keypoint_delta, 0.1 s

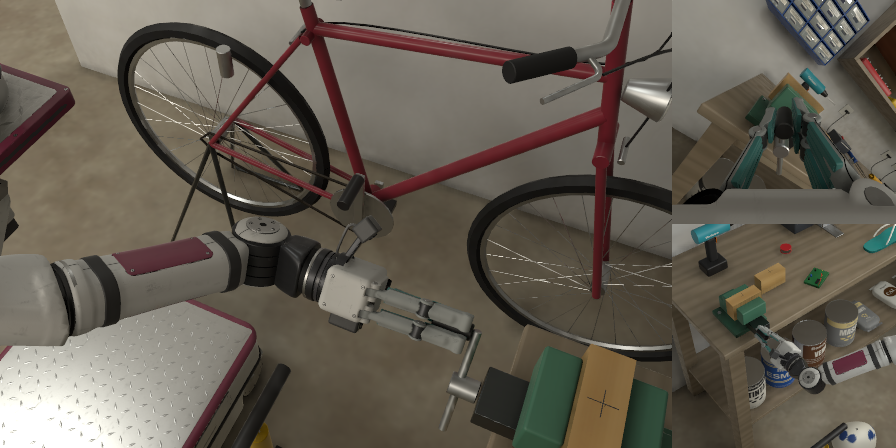R 128 618 336, 91 0 -41, -30 -67 -67, 19. Camera 1589, 0 79 61, 100 0 0

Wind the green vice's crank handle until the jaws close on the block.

R496495494495487485505513510
